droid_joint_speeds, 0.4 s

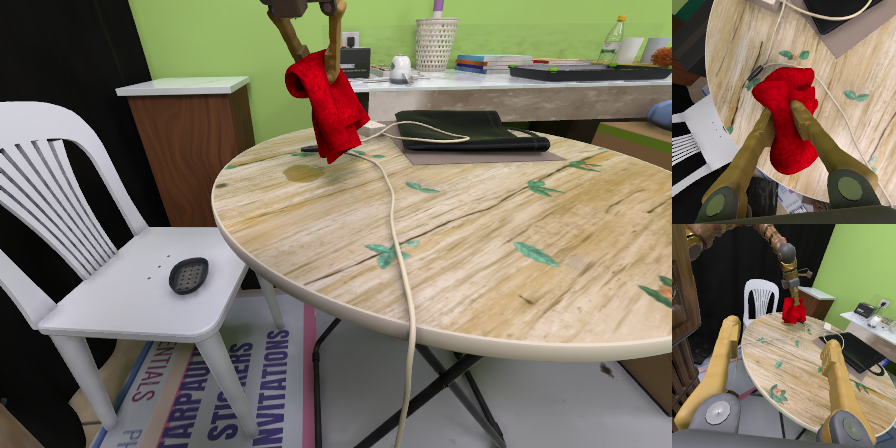R joints 139 28 7 105 -121 76 -141, 439 -125 980, -6 100 -7, 100 6 0, 100. L joints 151 53 24 118 82 55 77, 489 369 887, 47 18 -86, 35 -94 0, 14. Torso joints 246. Head 40 30. Camera 155 58 913, 65 56 -51, 64 -76 -1

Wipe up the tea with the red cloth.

[0.00, 0.00, 0.00, 0.00, 0.00, 0.00, 0.00, 0.00, 0.00, 0.00, 0.00, 0.00, 0.00, 0.00, 0.00, 0.93, 0.000, 0.00, 0.00]
